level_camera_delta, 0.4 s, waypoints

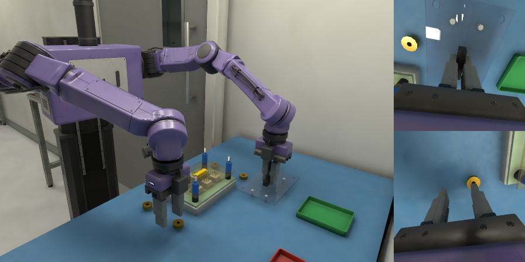R -58 402 519, 0 100 0, 64 0 77, 42. L 225 414 713, 0 100 0, 77 0 -64, 13. Base. Camera 457, 0 35 94, 100 -1 0

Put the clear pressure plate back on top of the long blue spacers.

R500500500 L486378499500500500487 B500500500
